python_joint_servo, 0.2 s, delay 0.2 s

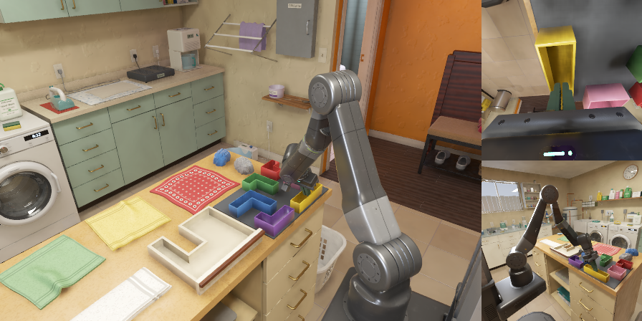R joints 29 41 103 -46 35 105, 428 -356 54, -5 -44 -90, 99 -10 -1, 3. Torso joints 468. Camera -8 695 807, 51 -72 -48, -82 -57 -3
arm.servo_j([0.498, 0.713, 1.792, -0.802, 0.609, 1.836])
arm.gripper.move(0.003)
torso.move(0.468)

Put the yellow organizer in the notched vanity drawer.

arm.servo_j([0.504, 0.728, 1.798, -0.818, 0.585, 1.853])
arm.gripper.move(0.020)
